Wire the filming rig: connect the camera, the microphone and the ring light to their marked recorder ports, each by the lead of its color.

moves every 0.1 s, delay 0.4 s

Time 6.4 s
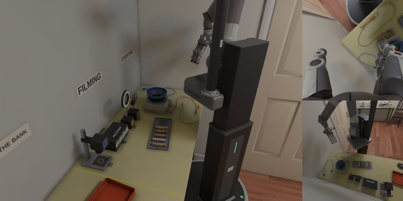C529 R596623623500600500412500453152t500408676i530590678m500590678r470590678e605502539

hold
B496500501
B487500504
B475500508
B462500513
B452499516
B445499519
B441499518
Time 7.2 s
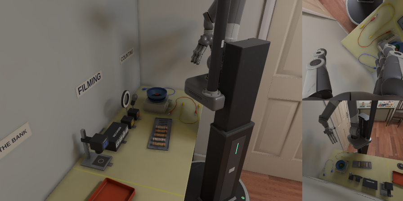C529 R597623620500600500412500452152t500408676i530590678m500590678r470590678e606502537

B439499519
B439499520
B442499519
B448499516
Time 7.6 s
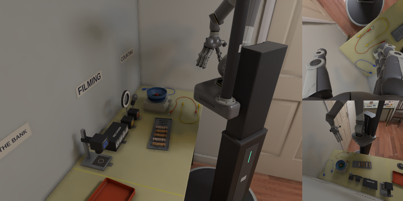C529 R602623603500600500414500448152t500408676i530590678m500590678r470590678e615502520

B457499513
B468500510
B480500506
B492500503
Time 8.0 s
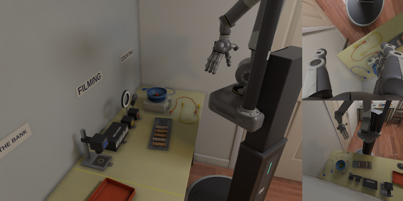C529 R611623579500600500418500443152t500408676i530590678m500590678r470590678e629502497

hold
hold
Ri500502499r500502499 B499500500
Ri500511495r500511495
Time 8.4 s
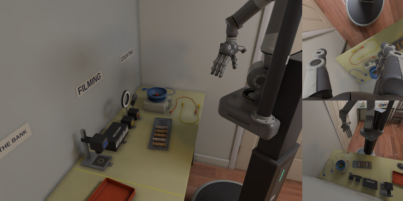C529 R617622566500600500420500441152t500408676i530590678m500590678r470590678e638502485

Ri500517491r500517491
Ri500523487r500523487
Ri500521487r500521487
Ri500518487r500518487
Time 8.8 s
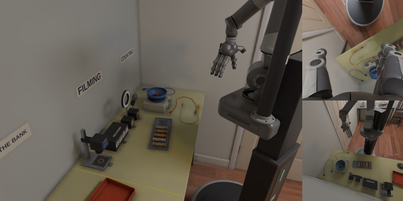C529 R616623566500600500420500441152t500408676i530591678m500590678r470591678e637502484

hold
hold
Ri500504496r500504496
R500501500500502500500t500509500i500503497m500492500r500503497
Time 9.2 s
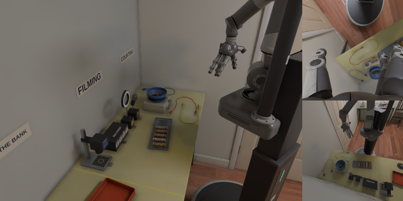C529 R616623566500600500420500441152t500407676i530614665m500590678r470614665e638502484

R498502500500506500500t500512500m500488500
R496505501500511500500t500511500m500489500
R494507502501516500500t500509499m500490499
R492509502501522501500t500508499m500489499
R491511503500527501500t500507499m500489499
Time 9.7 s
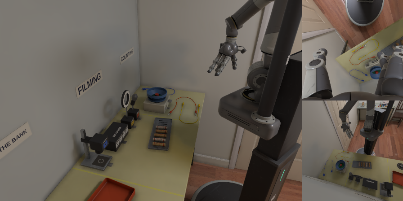C529 R616623566500600500418500443150t500412677i530621660m500585679r470621660e637502484

R490513504500530500500t500506500m500488500
R490513504501531500500t500507500m500487500
R490513503501531500500t500508500m500487500
R490512502501530501500t500509500m500487500
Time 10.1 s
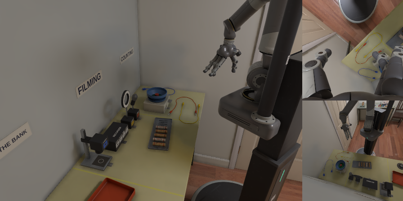C529 R613626567499600501405500469123t500424676i530621661m500570678r470621661e633501486

R490513503501530501500t500509500m500488497
R490513503501531500500t500509500m500488492
R490513503501531500500t500509500m500487486
R490513503501530500500t500510500m500487486e476504507
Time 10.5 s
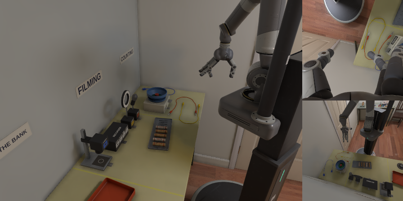C529 R609632568500600501401500511103t500430676i530621661m500557678r470621661e623502491

R491513503501530500500t500510500m500489491e474506507
R490512503501530500500t500510498m500490496
R490512503501530500500t500511491m500491498
R491513503501531500500t500512487m500494499
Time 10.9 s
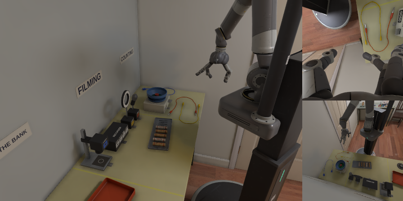C529 R604638570501600502421500561073t500441676i530621661m500538667r470621661e614503495

R491513503501531500500t500512484m500494499
R490513503501530500500t500512489
R490513503500530500500t500509494m500497500e469513505
R491513502500530500500t500507498e468515505
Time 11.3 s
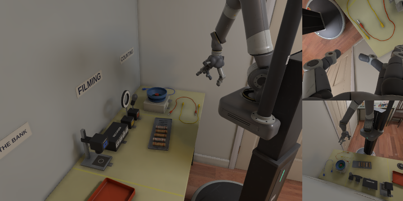C529 R600644571503600502457499590048t500455672i530621661m500526660r470621661e602506498

R490513503500530500500t500505500
R490513503501531500500t500505501
R491513502501531499500t500503500m500498499
R491512502500530499500t500507497i500501499m500489495r500501499
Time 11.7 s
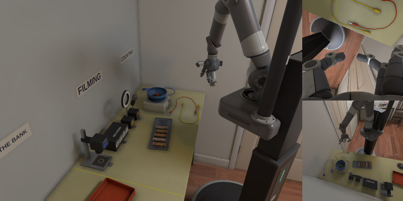C529 R596650573504600501504499600030t500468657i530621661m500521660r470621661e589511501

R490512503500530500500t500501500i500504496m500498500r500504496
R490513502500530500500t500506498i500502498m500492497r500502498
R490513502500530500500t500502502i500505496m500506503r500505496
R490513502500531500500
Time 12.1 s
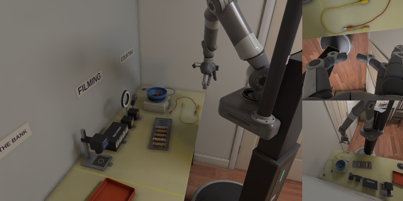C529 R591656574506600499550498586023t500473658i530621661m500520659r470621661e575519503

R491513503500531500500t500500501e476524502
R491513503500530500500i500504496r500504496
R490513502500530500500
R491512502500529500500i500503497r500503497
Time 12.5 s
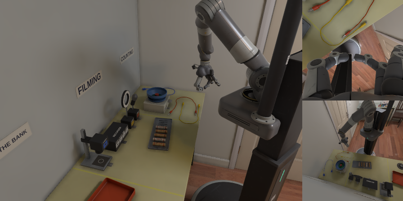C529 R587662575505600496584498554015t500478657i530620661m500516659r470620661e564528504

R492511502500526500500i500504496r500504496
R493510501500522500500
R495511501500516500500
R497516501500510500500r500503497
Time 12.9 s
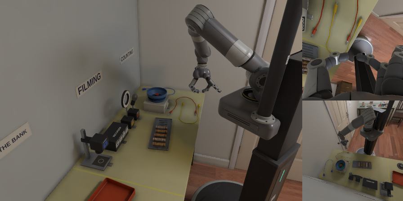C529 R582668576503600494600497508020t500478658i530622660m500520660r470622660e554539505

R498523500500505501500
R499529500
R500532500500500500500e491523511
R500532500r500503497
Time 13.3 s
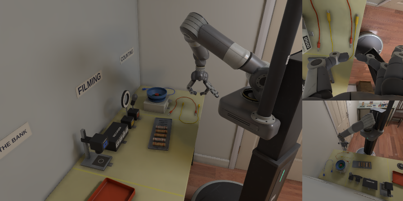C529 R580673576501600493597497478020t500478658i530622660m500521660r470622660e549547506

R501528500
R501521500
R500514500r500503497
R500509500
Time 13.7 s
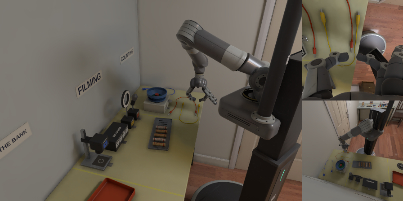C529 R579686576501600492597497475020t500478658i530622660m500521660r470621660e545555511

R500506500r500503497
R500505500r500503497
R500503500r500506494
R500501500
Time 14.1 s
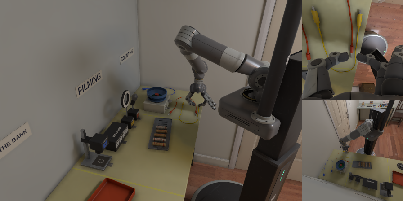C529 R579695576501600492597497475020t500478658i530622660m500521660r470619662e543562515

hold
hold
R500507500
R500514500
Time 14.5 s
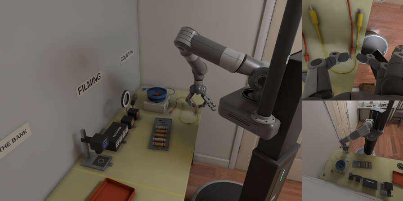C529 R579697576501600492597497475020t500478658i530622660m500521660r470619662e543564515

R500516500
R499514500
R500512500
R500510500
R500509500
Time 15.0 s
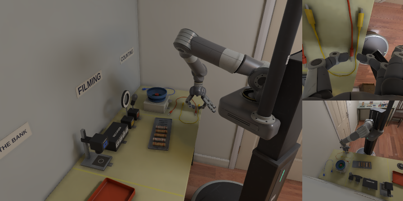C529 R579701576501600492597497475020t500478658i530622660m500521660r470619662e543566516

R500508500
hold
R499502500
hold
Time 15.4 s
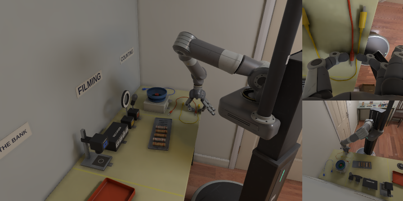C529 R579706576501600492597497475020t500478658i530622660m500521660r470619662e542570518

hold
R499503500t500504500i500503497m500497502
Rt500505500
R499503501m500501501
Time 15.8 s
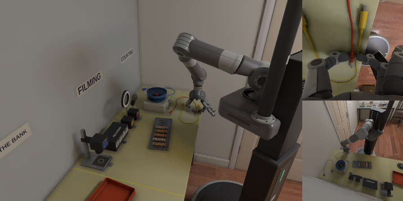C529 R579707576501600492597497475019t500478658i530622660m500520659r470619662e542572519

Rt500504500
Rt500503500
Rt500503500m500502502
R499503500500499500500t500503500m500502502
Rt500503500
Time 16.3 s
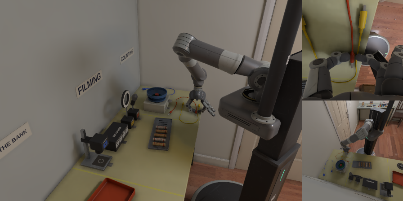C529 R579708576501600492597497475014t500482658i530621660m500519658r470619662e542572519

Rt500503500m500502502
Rm500502502
Rt500503500
hold
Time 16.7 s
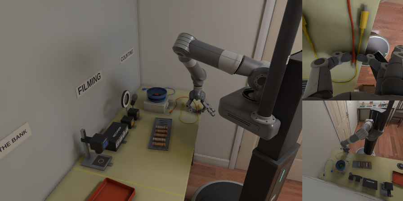C529 R579708576501600493597497476013t500485657i530621660m500521658r470619662e542572519

Rt500502501
Rt500502501m500502503
Rt500500499i500503497m500498501r500505495
Rt500505496i500500499m500489497r500502498
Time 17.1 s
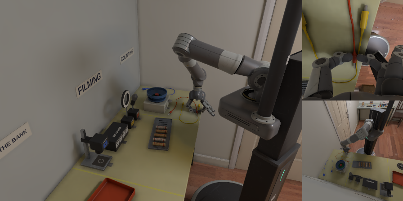C529 R579708576501600493597497476010t500487657i530621660m500521658r470619662e542572519

Rt500510493i500497503m500482492r500498501
Rt500510493i500494505m500481491r500495504
Rt500510494i500494504m500483492r500495504
Ri500494505m500482492r500497502
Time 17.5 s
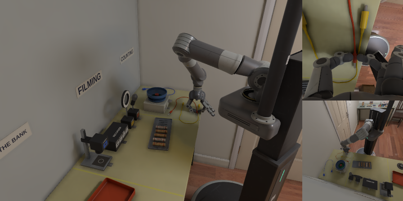C529 R579708576501600493597497476008t500489657i530620661m500521658r470619662e542572519

R499500501i500495503r500498502
R499491501i500493504r500498501
R499480500t500510494i500493504r500498501e501487492
R500475500t500511494i500493504m500482491
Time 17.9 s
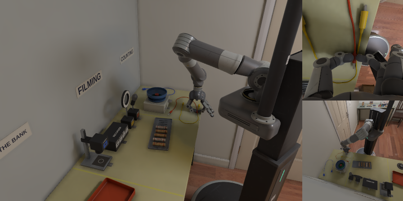C529 R579708576501600492597497476005t500491656i530612667m500519657r470611668e542572519

R501477499t500511493i500493504
R500487500
R500496500
R500500500500500500500i500497501m500481490r500505497
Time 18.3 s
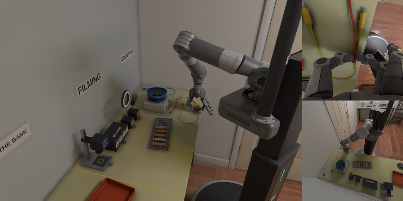C529 R579704577501600493597497476005t500490656i530606671m500518658r470606671e542569517

hold
R500498500500499500500i500498501m500482491
R499486500500494500500t500510494i500497501m500484492
R498471499499489500500t500509495m500485493
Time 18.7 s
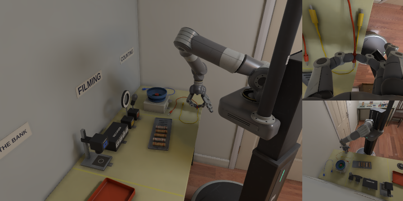C529 R579697576501600493597497476004t500491657i530600675m500518658r470603673e543564515

R496456499497487498500m500486493
R493445500494485495500t500508495e508470480
R489439500492483493500m500487493e509473480
R487436501491482492500m500487494e510475482
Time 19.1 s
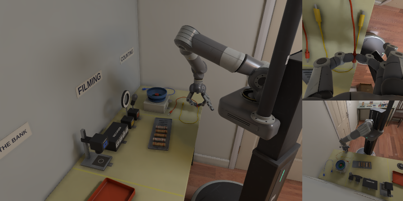C529 R579693576501600493598497482004t500490657i530596676m500518659r470608671e543562514

R486435501490480490500
R484435502490479488500t500507495
R481435502490478486500
R480436501491477484500
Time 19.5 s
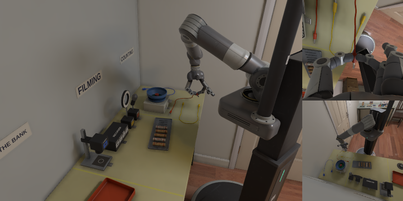C529 R576672576509599487600491503004t500490657i530594676m500518659r470608670e548548506

R479436500493476483500
R477436499494475483500e500496488
R477436498495475482500
R477436497497474482500
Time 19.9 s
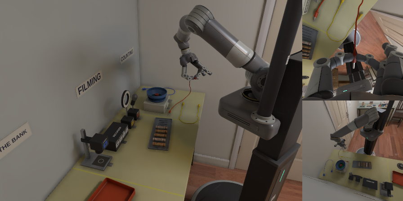C529 R569642576531593480590477536004t500490657i530594676m500518659r470608670e552539499

R477436496498473483500
R478436494498473484500
R479436493496473485500e505494477
R480435492493475485500e505495480
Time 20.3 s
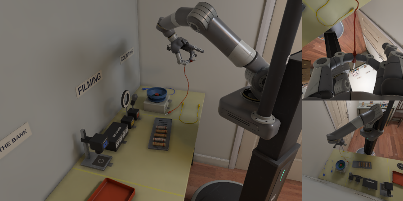C529 R560610576562578494558460571004t500490657i530594676m500518659r470608670e554535493

R482436490491476487500e507492485
R485437490489477488500
R489444487487478489500
R491453485485479490500
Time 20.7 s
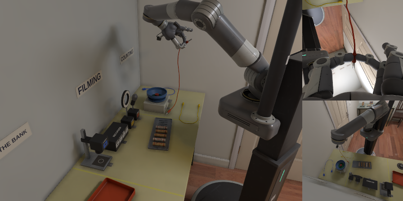C529 R552584574574565517520454587004t500490657i530594676m500518659r470608670e557531482

R494466483483479491500
R498479481482480490500
R502490479483481489500
R503498476483481490500
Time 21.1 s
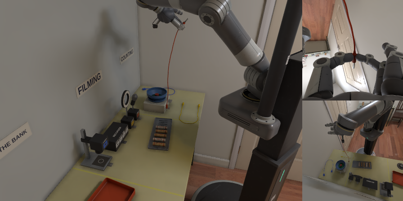C529 R544554569574556536476472593004t500490657i530594676m500518659r470608670e562526476

R504500474483481490500
R505500473484482490500
R503501472486482490500
R500503472486482490500
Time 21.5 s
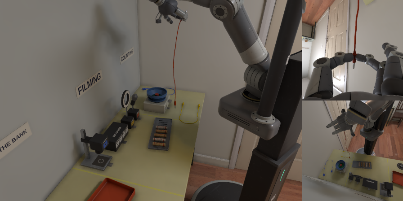C529 R544546560570556544445502584004t500490657i530594676m500518659r470608670e571519470

R496511472487482491500
R491522473489483492500
R485537474492483493500
R480550475494482495500
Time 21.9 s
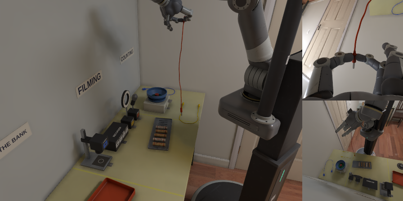C529 R545547548564557551426530560004t500490657i530594676m500518659r470608670e585512464

R476556476496481498500
R474558477497480501500
R472560480495481504500
R471560483491482507500e500500499
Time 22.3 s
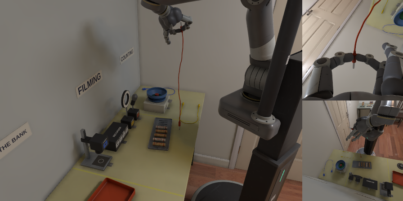C529 R541556538558558558418545536004t500490657i530594676m500518659r470608670e593509463

R470559487487483509500
R471559489484484509500
R473556492483486508500
R475552495483489508500
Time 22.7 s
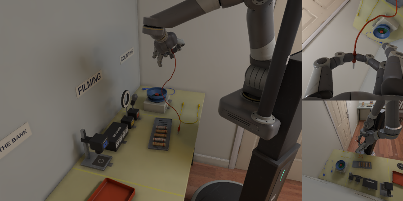C529 R528586527537562569412547505004t500490657i530594676m500518659r470608670e593509461

R480541498484494507500
R485527500486498506500
R492513501491499505500
R498503502496500503500
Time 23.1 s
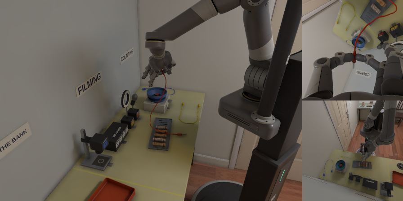C529 R515612522515579560410536475004t500490657i530594676m500518659r470608670e590510462

R500499501
hold
hold
hold
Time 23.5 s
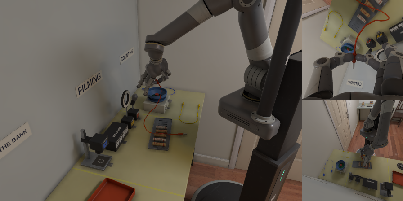C529 R509623521508588547409526467004t500490657i530594676m500518659r470608670e586511466

R501499501
hold
hold
R500500501
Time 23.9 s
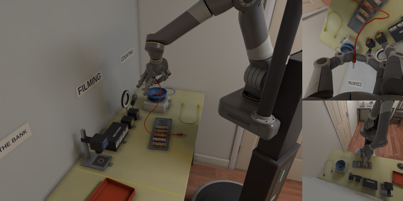C529 R509623521507588546409525467004t500490657i530594676m500518659r470608670e586511466

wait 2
R500505494498497501500
R499512487497495503500
R498520479495492505500
R496527471492489507500
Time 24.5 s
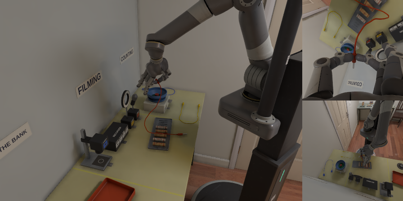C529 R509623522507588546409525467004t500490657i530594676m500518659r470608670e586511467

R495531467490488508500
R495533465490487508500
R495534464489486508500
R495534464488486508500
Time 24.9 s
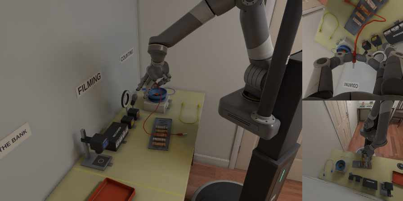C529 R508628516500591542411519459004t500490657i530594676m500518659r470608670e588510467

R495534465488486507500
R495533465488486506500e485506514
R496530468488487505500e483507518
R497526473489489504500e482508524
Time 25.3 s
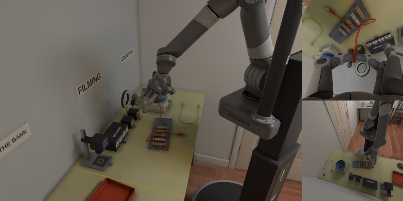C529 R506643501483595527419502441004t500490657i530594676m500518659r470608670e588510469

R496524475490490503500e481510531
R497524476491490503500e480512537
R496522478491491503500e480514542
R496517486492493502500
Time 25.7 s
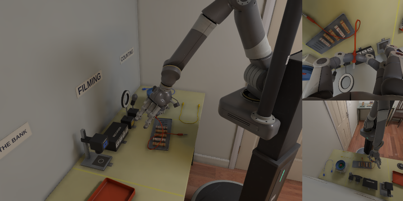C529 R503658485471596506433485427004t500490657i530594676m500518659r470608670e582512474

R495512496493494501500
R492513506493494501500
R489515513493493501500
R485519520491491501500e490531559
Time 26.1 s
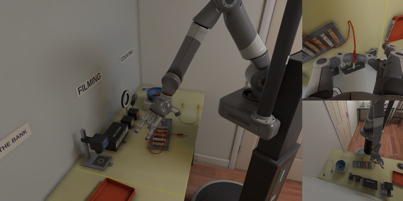C529 R501668474468594490445472421004t500490657i530594676m500518659r470608670e573517487

R482524525489489501500
R479528529487488501500
R477531531486487501500
R479530530487487501500
